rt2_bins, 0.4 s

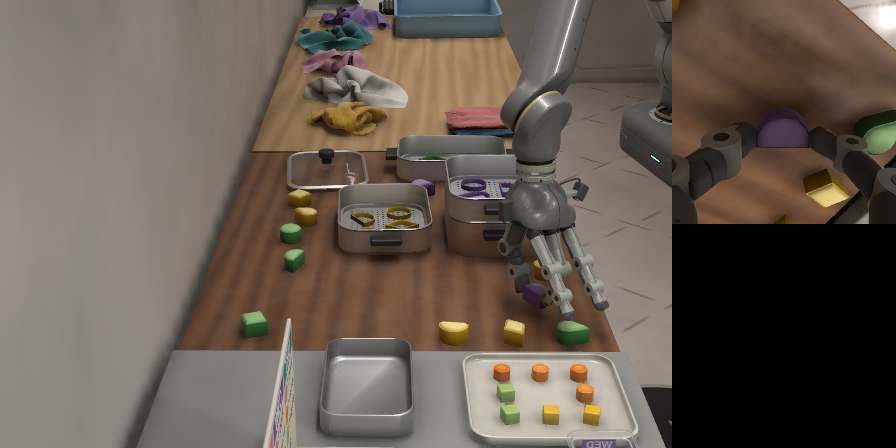R 439 277 50, -2 7 -100, -33 94 8, 40, tips 0 -33 176, 30 115 165, 0 30 178, -30 114 166. Base. Camera 972 1703 788, -14 -91 -39, -99 16 -2

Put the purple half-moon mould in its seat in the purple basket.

0 117 68 180 128 128 105 213 128 128 128 128 128 128 128 128 128 128 123 131 128 128 128
